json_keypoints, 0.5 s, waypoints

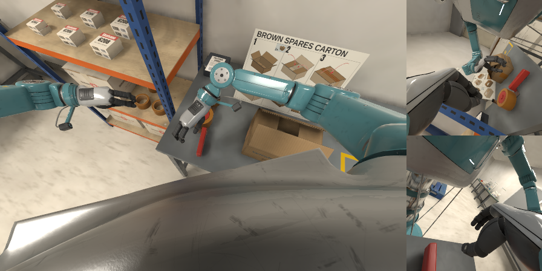R 331 -16 154, -13 24 -96, -44 86 28, 46, tips 15 16 124, 21 78 125, 4 77 125. L 457 150 221, 20 -62 -76, 30 78 -56, 0, tips 12 -43 123, 22 -49 125, 4 -51 126. Base. Head -13 65. Camera 104 -14 632, 41 -10 -91, -23 -97 0
{"right": {"points": [347.1, -44.5, 268.8, 345.2, -43.7, 144.4, 316.6, 12.6, 162.6], "thumb": [14.5, 16.5, 124.0], "index": [20.7, 77.5, 124.9], "middle": [4.1, 76.8, 124.9]}, "left": {"points": [432.3, 225.0, 312.0, 459.6, 158.1, 215.6, 453.6, 142.6, 226.8], "thumb": [12.0, -43.1, 122.5], "index": [21.8, -49.3, 125.4], "middle": [3.9, -51.2, 126.0]}, "base": [0.0, 0.0, 0.000], "head": [-0.233, 1.141]}

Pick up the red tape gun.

{"right": {"points": [308.4, -26.4, 252.3, 327.2, -22.0, 129.3, 269.6, 8.6, 139.3], "thumb": [14.6, 16.1, 124.0], "index": [20.7, 77.6, 124.9], "middle": [4.1, 76.2, 125.2]}, "left": {"points": [432.4, 225.1, 311.9, 459.6, 158.2, 215.5, 453.7, 142.7, 226.7], "thumb": [12.2, -43.7, 122.3], "index": [22.1, -48.2, 124.4], "middle": [3.6, -50.2, 125.4]}, "base": [-0.1, -0.2, 0.000], "head": [-0.232, 1.140]}
